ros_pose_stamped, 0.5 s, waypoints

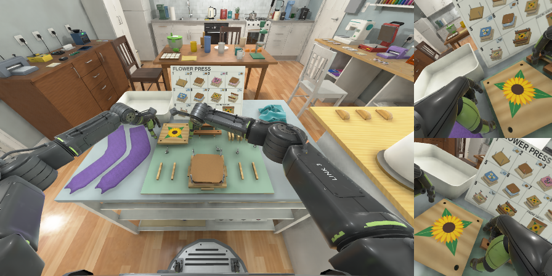R 637 81 843, 0 21 -98, 100 0 0, 47, tips 16 5 125, 15 89 126, 6 44 74, -10 40 66, -22 39 59. L 637 263 843, 0 -20 -98, -100 -1 0, 47, tips 15 -4 125, 15 -89 125, 6 -43 75, -10 -40 66, -22 -39 60. Base. Head 0 46. Camera 105 2 1341, 69 0 -72, 0 -100 0
right_pose: {position: {x: 0.6368, y: 0.0815, z: 0.8427}, orientation: {x: -0.704, y: -0.702, z: -0.075, w: 0.074}}
right_gripper: {position: 0.0465}
right_thumb: {thumb_x: 0.0156, thumb_y: 0.0048, thumb_z: 0.1245}
right_index: {index_x: 0.0153, index_y: 0.0890, index_z: 0.1255}
right_middle: {middle_x: 0.0062, middle_y: 0.0436, middle_z: 0.0742}
right_ring: {ring_x: -0.0096, ring_y: 0.0397, ring_z: 0.0661}
right_little: {little_x: -0.0216, little_y: 0.0385, little_z: 0.0593}
left_pose: {position: {x: 0.6368, y: 0.2627, z: 0.8427}, orientation: {x: 0.707, y: -0.700, z: 0.071, w: 0.073}}
left_gripper: {position: 0.0469}
left_thumb: {thumb_x: 0.0147, thumb_y: -0.0044, thumb_z: 0.1246}
left_index: {index_x: 0.0149, index_y: -0.0893, index_z: 0.1251}
left_middle: {middle_x: 0.0062, middle_y: -0.0435, middle_z: 0.0746}
left_ring: {ring_x: -0.0098, ring_y: -0.0403, ring_z: 0.0661}
left_little: {little_x: -0.0216, little_y: -0.0392, little_z: 0.0596}
base: {forward: 0.0000, left: 0.0000, turn_left: 0.000}
head: {pan: -0.001, tilt: 0.801}

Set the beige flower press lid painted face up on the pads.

right_pose: {position: {x: 0.6361, y: 0.0891, z: 0.8237}, orientation: {x: -0.705, y: -0.702, z: -0.071, w: 0.071}}
right_gripper: {position: 0.0464}
right_thumb: {thumb_x: 0.0156, thumb_y: 0.0047, thumb_z: 0.1245}
right_middle: {middle_x: 0.0060, middle_y: 0.0436, middle_z: 0.0748}
right_ring: {ring_x: -0.0096, ring_y: 0.0397, ring_z: 0.0662}
right_little: {little_x: -0.0215, little_y: 0.0385, little_z: 0.0593}
left_pose: {position: {x: 0.6371, y: 0.2551, z: 0.8242}, orientation: {x: 0.706, y: -0.700, z: 0.074, w: 0.071}}
left_thumb: {thumb_x: 0.0147, thumb_y: -0.0046, thumb_z: 0.1238}
left_index: {index_x: 0.0149, index_y: -0.0894, index_z: 0.1251}
left_middle: {middle_x: 0.0062, middle_y: -0.0435, middle_z: 0.0747}
left_ring: {ring_x: -0.0100, ring_y: -0.0403, ring_z: 0.0667}
left_little: {little_x: -0.0214, little_y: -0.0393, little_z: 0.0595}
base: {forward: -0.0001, left: -0.0002, turn_left: 0.000}
head: {pan: 0.000, tilt: 0.801}
